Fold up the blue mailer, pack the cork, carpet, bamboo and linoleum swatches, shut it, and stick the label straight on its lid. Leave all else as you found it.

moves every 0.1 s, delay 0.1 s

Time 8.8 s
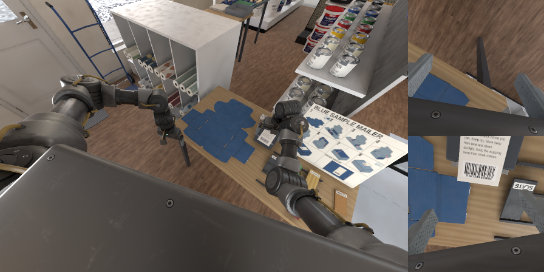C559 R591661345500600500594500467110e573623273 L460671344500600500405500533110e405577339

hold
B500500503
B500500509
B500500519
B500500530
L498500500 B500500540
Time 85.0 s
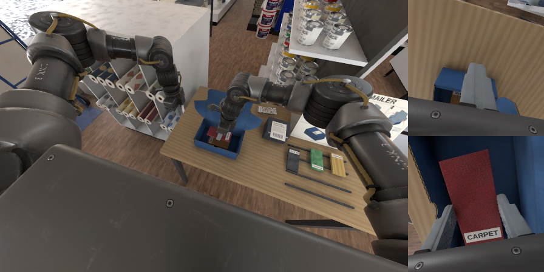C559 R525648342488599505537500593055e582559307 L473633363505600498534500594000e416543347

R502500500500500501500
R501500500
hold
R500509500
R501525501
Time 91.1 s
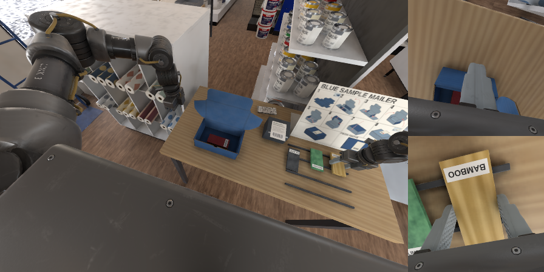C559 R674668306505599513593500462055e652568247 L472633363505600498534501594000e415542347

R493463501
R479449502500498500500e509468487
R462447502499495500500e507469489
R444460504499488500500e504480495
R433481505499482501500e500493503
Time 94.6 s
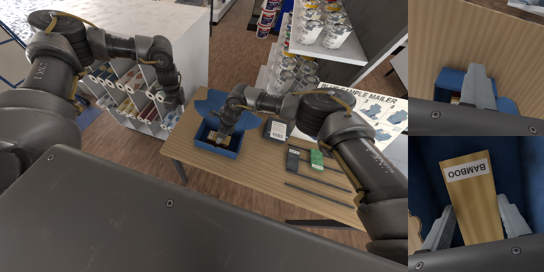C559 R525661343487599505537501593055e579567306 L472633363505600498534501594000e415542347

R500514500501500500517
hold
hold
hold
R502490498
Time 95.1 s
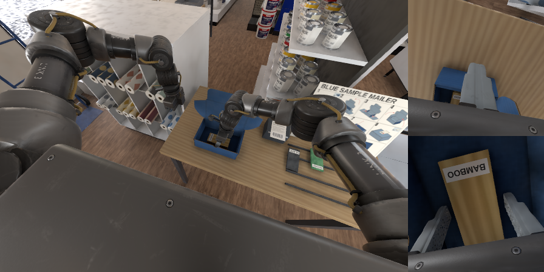C559 R525666343487599506537500593072e578572305 L472633363505600498534500594000e416542347

R507473495
R518458489500502500500e529471501
R533453482500504500500e545467496
R548461475499510500500e558474488
R560476471499519500500e566487479
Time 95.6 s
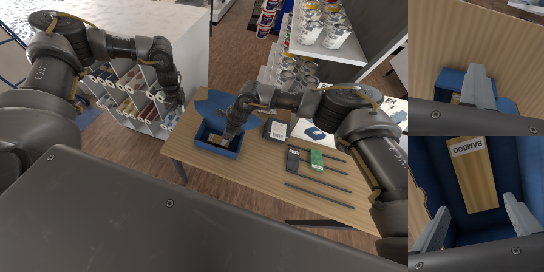C559 R532652339487599506540499592072e589563305 L473633363505600498534501594000e416542347

R565489470499526500503e565496473
R567496470499530500500e562501468
R568498470499531500500e560501463
R568499471500530500500e557499459
R569499475500529500500e553498456
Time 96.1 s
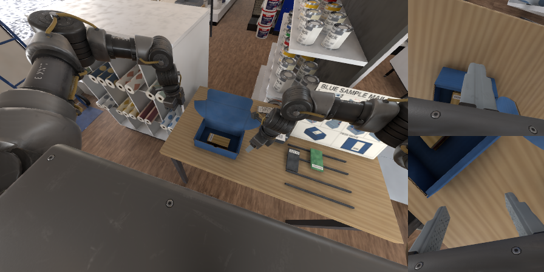C559 R562645324491599511574500567075e620559290 L472633363505600498534501594000e416542347

R569500480499528500500e546497456
R570500486499527500500e541497455
R572500490499526500500e536496455
R572500494500525500500e531497456
R573500496500525499500e525496461
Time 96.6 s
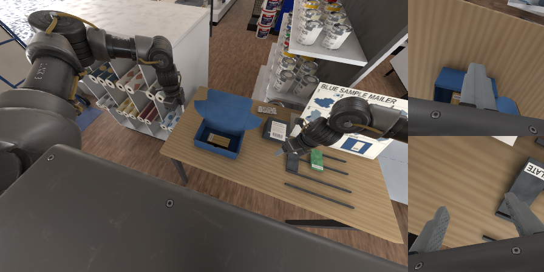C559 R601645314497599513598500521075e643558268 L472633363505600498534501594000e416542347

R572500497500525499500e520496465
R572499497500525500500e517496467
R571500498500524500500e513498472
R569503497500523499500e509499479
R558514498500519499500
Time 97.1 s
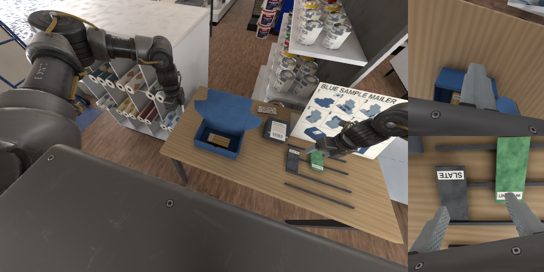C559 R637645312502599513598501478075e653556250 L472633363505600498534500594000e416542347

R539529500500513499500
R520532501500507500500
R506520502
hold
R498500500
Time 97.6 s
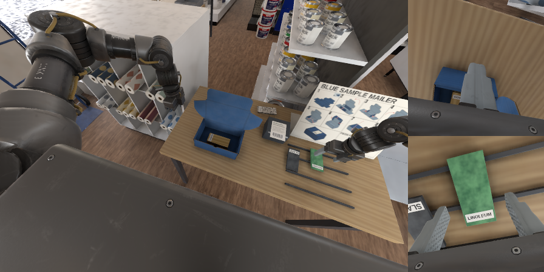C559 R651655312505599512593501462075e653561248 L472633363504600498534501594000e415542347

hold
hold
hold
R500511501
R500521502500499500500
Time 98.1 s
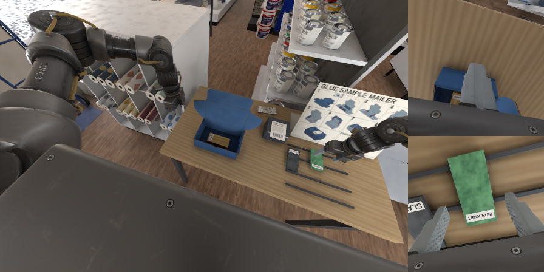C559 R651656312505599513593500462075e653561248 L472633363505600498534501594000e415542347

R500524502
R500520503
R500517502
R500515502500500499465
R501509500
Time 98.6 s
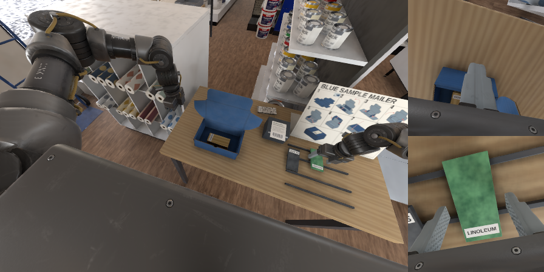C559 R651666313505599513593500463075e651567251 L472633363505600498534501594000e416542347

hold
R500500500501500500500
hold
hold
R500497500
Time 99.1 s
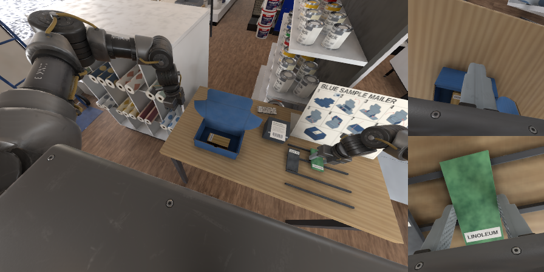C559 R651668313505599513593500463055e651569251 L472633363505600498534500594000e416542347

R498482500e503488500
R495465501e506478496
R482450501500498500500e506473497
R468448499499495500500e504475499
R450459500499488500500e500482505
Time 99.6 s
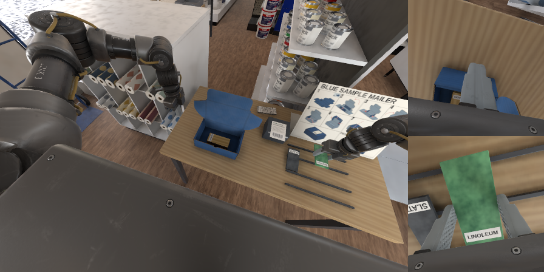C559 R646654313505599514594500465055e652562249 L472633363504600498534501594000e415542347

R438478500499481501500e495490514
R429492502499475501500e489497524
R427498502500473500500e485502529
R427501501500473500500e482505532
R427500501500473501500e478502536
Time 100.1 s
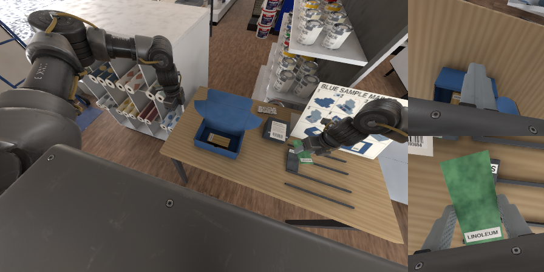C559 R615645314501599514600499500055e649557257 L472633363505600498534501594000e416542347

R427500502499473501500
R429500505499473500500
R429500510500472500500
R429500515500472500500e453494548
R431501521500472501500e449490546
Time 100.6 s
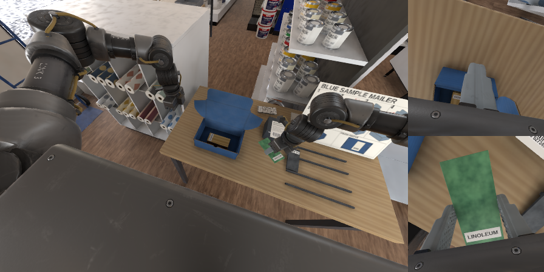C559 R579645318494599512589500546055e635558278 L472633363504600498534500594000e416542347

R433500525500472500500e446491542
R434501526500471500500
R434501528500471500500
R436501528500473501500
R439501527501476501500
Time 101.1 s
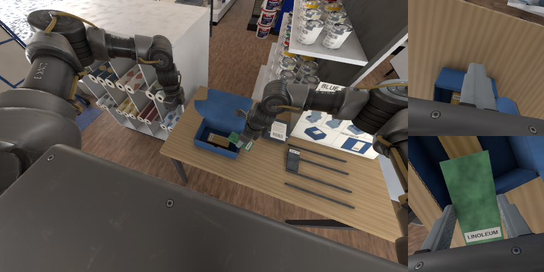C559 R546646331489599507555500583055e607556299 L472633363505600498534500594000e416542347

R447503526501484500500e441499518
R456505525501491500500e448500512
R474503517
hold
hold
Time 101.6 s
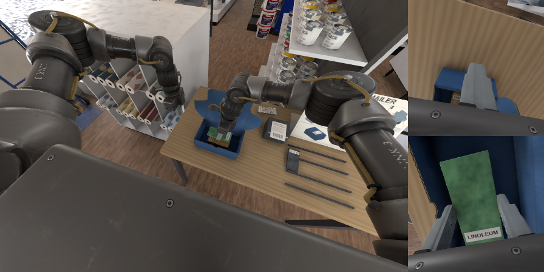C559 R525648342487599505537500593055e581557307 L473633363505600498534501594000e416542347

R502500499
hold
hold
R500514501
R501527501
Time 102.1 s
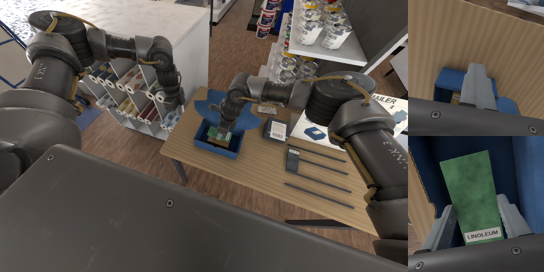C559 R525648342487599505537500593055e581557307 L472633363505600498534500594000e416542347

R501533500
R501529500
R500524500
R500517500500500500517
R500508500
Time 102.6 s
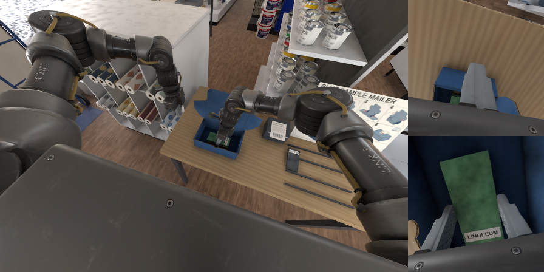C559 R525662342487599505537500593055e578567306 L472633363505600498534500594000e416542347

hold
hold
hold
R500500500
R500497500500500500491
R502481499500500498500
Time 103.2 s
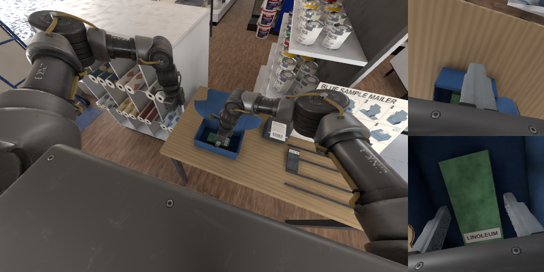C559 R525664343487599505537500593072e578568306 L472633363505600498534501594000e416542347

R503462499499500496467
R506450498498500494500e497459506
R508447497497500492472e491453506
R510438497497500492500e492442502
R509430499497500494486e493433498
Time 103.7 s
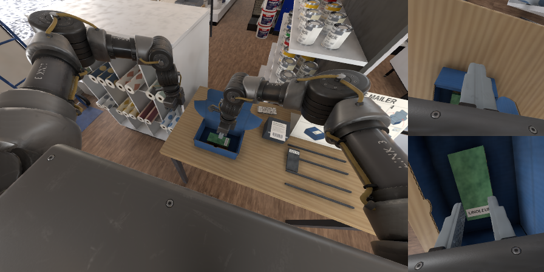C559 R527646342494600503537499593025e577554308 L472633363505600498534501594000e416542347

R510425500e498431493
R510422503499500499489e500430488
R512426506e500440485
R514429513e494442482
R522448532499500500500e485463488
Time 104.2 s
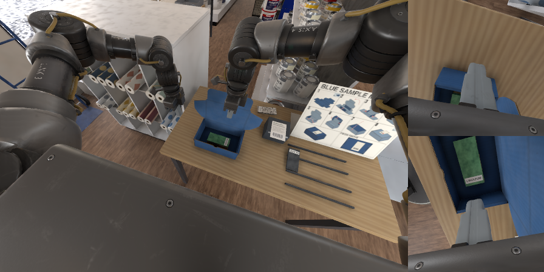C559 R532610343500600501537499593000e576521304 L472633363505600498534501594000e416542347

R528470546e476487497
R521489537
R510497518
hold
hold
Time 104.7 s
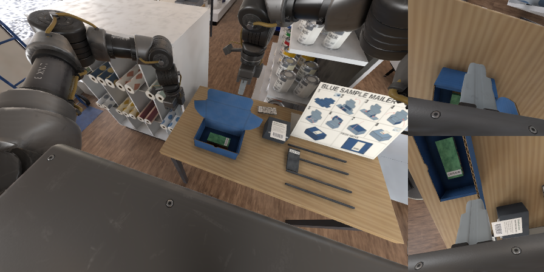C559 R542595357500600499537501593000e569512301 L472633363505600498534501594000e416542346

hold
hold
R500508502
R500515502
R498516494
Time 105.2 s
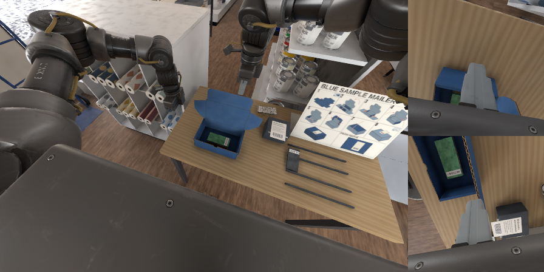C559 R542595357500600500537500593000e569513302 L472633363505600498534500594000e416542347

R495511485
R492510476
R490514473
R491517474
R491520475
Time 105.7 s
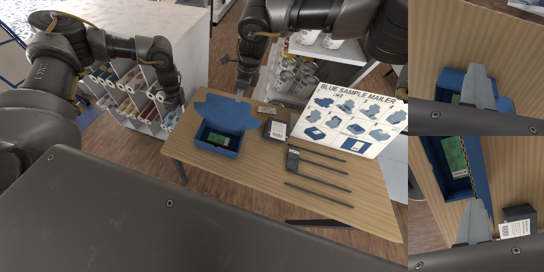C558 R539600351500600501538499593000e575514302 L473633364505600498534500594000e416542348

R491522476
R492522477
R492522478
R492523479e503510503
R493525481
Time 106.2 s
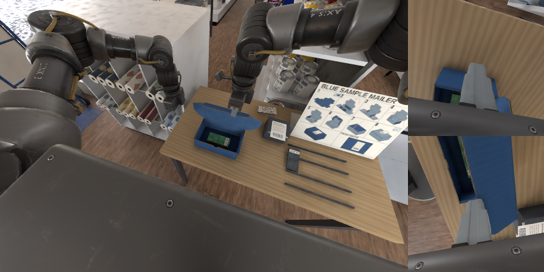C559 R534608338500600500537500593000e580517302 L472633363505600498534501594000e416542347

R494526484
R496529489
R498530495
R501530502
R503525507
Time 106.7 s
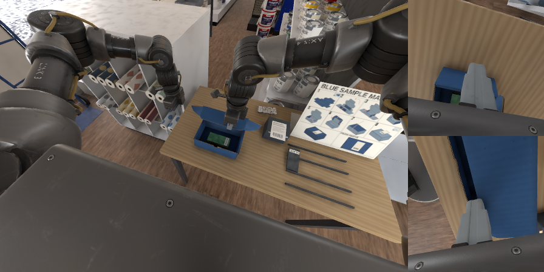C559 R531620331500600500537500593000e580525304 L472633363505600498534500594000e416542347

R502502503
R499476496 L500499500500500500510
R496459488e501469492 L502496502500501500500
R495458482e502467490 L503493504501501501519
R499466479 L504492506501501502500
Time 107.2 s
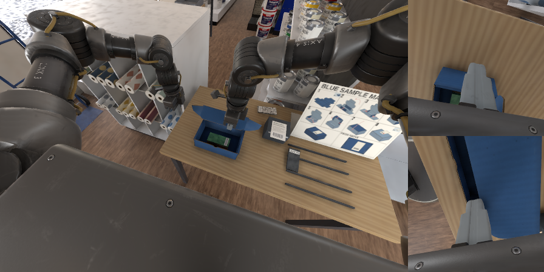C559 R531617330500600500537500593000e580523303 L473632363505600498534501594000e416542347

R508479479 L503492506501501502517e510490502
R531495482 L504492507e509488501
R554506486500500500510 L505492508501501501509
R568514489499500500507 L506493508500501502500
R571517494499500500525 L509491510501501502506e514490502
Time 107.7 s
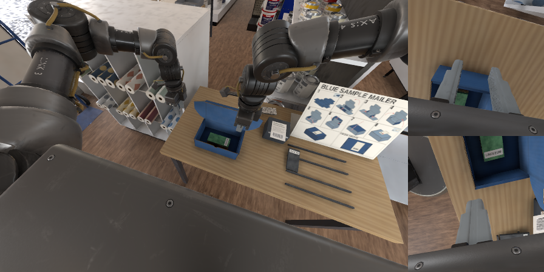C559 R538609322500600500537500593000e593516298 L474629366503600499536500593036e421538348

R565523504 L512494514e519491503
R559527516500500500540 L514496519501501501500
R550530528 L516499521
R542529538 L517502519
R524520546e488515511 L517502514
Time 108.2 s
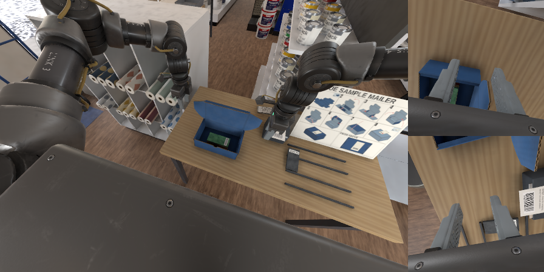C558 R572621325499600500537501593044e615525291 L480626374500600500537500593044e430535349

R505509546501500499500 L515500508
R494501531 L509500503
R494499513
R497499502
hold
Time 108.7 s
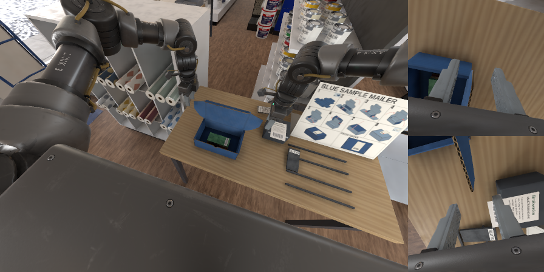C559 R578626341500600500537500593044e609530296 L487627378500600500537500593044e438535350

hold
L500500500
hold
L498499500
hold
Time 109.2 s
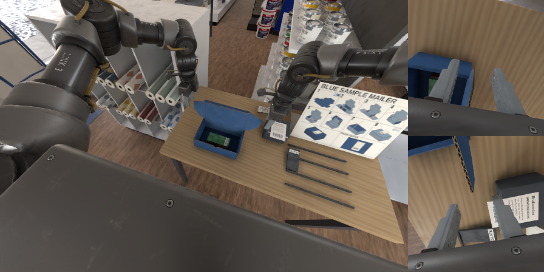C559 R577626342500600500537500593044e609530296 L487626378500600500537500593044e437535350

hold
hold
hold
hold
R486500507500500500478 L514500495500500500478
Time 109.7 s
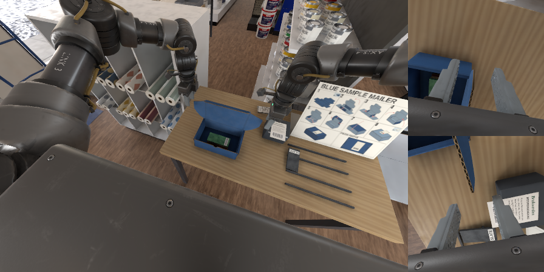C559 R577626342500600500537500593044e609530296 L486626378500600500537500593044e437535350

R475500511500504500464 L526500490500496500464
R474500505500524500500 L523501486500476500500e516497500
R483500494500547500500 L509501484500453500500e503498500
R485500485500558500500 L501500480500442500500e495495499
R484500483500557500500e501503500 L501500476500442500500e493500500
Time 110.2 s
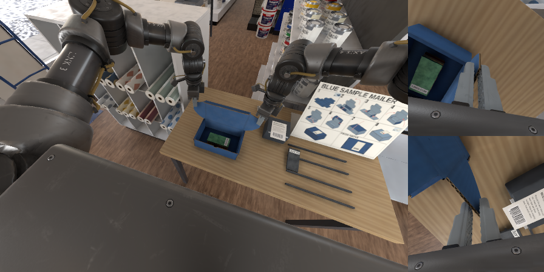C559 R568627342500600500572500570008e603533299 L493627372500600500497500600007e442535350

R485501486500545500500e498499501 L503500479500455499500e495502500
R490500493500525500512e498497501 L502500488499475499513e498498499
R503500499500490501500e503496498 L495500502499510500500
R517500501500460501518 L488500512499540501514
R527500498500444500500 L481499516500557500500
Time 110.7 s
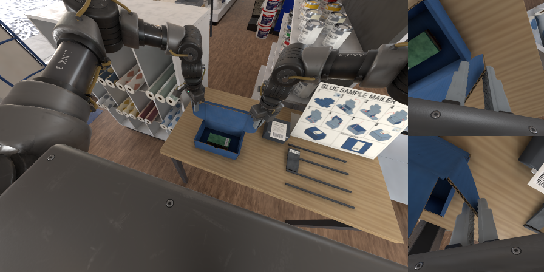C559 R565627338500600500592500540007e604533299 L493627367500600500462500592026e440534350

R528500493500442500527e514485490 L477499513500558500508
R517499493500455500500 L483499506500545500500
R505498495500471500500 L492499500500529500500
R499500498500486500500 L499500498500514500500
L500500500500505500500
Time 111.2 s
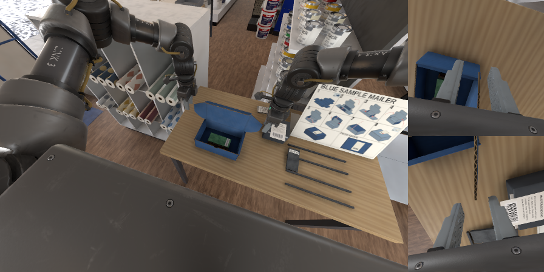C559 R573627337500600500541500591034e609528295 L486627372500600500533500594034e436530349

hold
hold
L500500499
hold
hold
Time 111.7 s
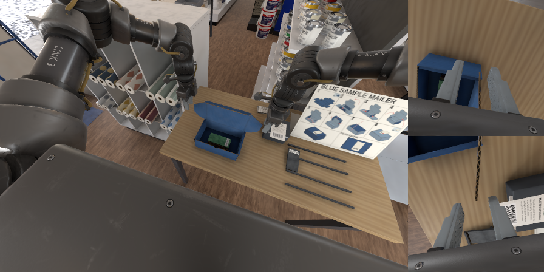C559 R573627336500600500538500593034e609527295 L485627371500600500537500593034e435530349

L501500499
hold
hold
hold
R503501504501500502484 L507501507499501497484
R506503507502501504466 L512502513498502495466
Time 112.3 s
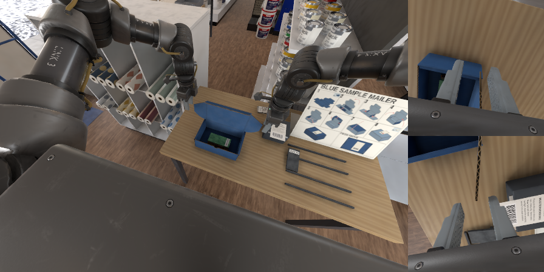C559 R573627336500600500538500593034e609527295 L486627371500600500537500593034e435530349

R506503506501502504500 L510502511
hold
L501500500
R499499499
hold
